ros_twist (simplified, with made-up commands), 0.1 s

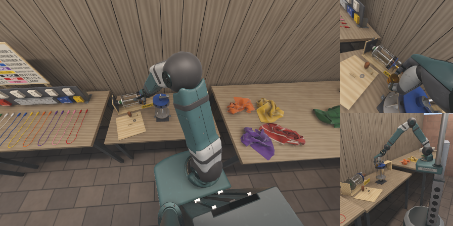R 591 193 296, -2 14 -99, 99 13 0, 11, tips 15 28 124, 15 65 125, 7 44 65. Camera 10 154 926, 56 -15 -82, -26 -96 0

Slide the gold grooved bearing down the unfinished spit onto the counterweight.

twist: {linear: {x: 0.050, y: -0.192, z: 0.143}, angular: {x: -0.02, y: 0.04, z: -0.36}}
gripper: {position: 0.000}
thumb: {thumb_x: 0.000, thumb_y: 0.000, thumb_z: 0.000}
index: {index_x: 0.000, index_y: 0.000, index_z: 0.000}
middle: {middle_x: 0.000, middle_y: 0.000, middle_z: 0.000}
